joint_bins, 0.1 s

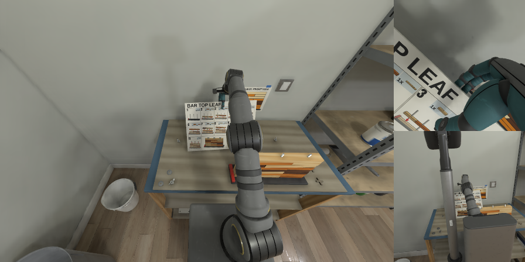R joints -12 42 -24 52 21 58 -10, 651 16 263, -11 0 -99, 99 3 -11, 49, tips 13 8 104, 18 70 105, 3 70 105. Torso joints 591. Base. Head 0 47. Camera 20 159 714, 68 0 -73, 0 -100 0

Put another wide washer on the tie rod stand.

127 125 128 130 128 126 128 156 128 128 128 128 128 128 128 128 128 128 128 128 128 128 128
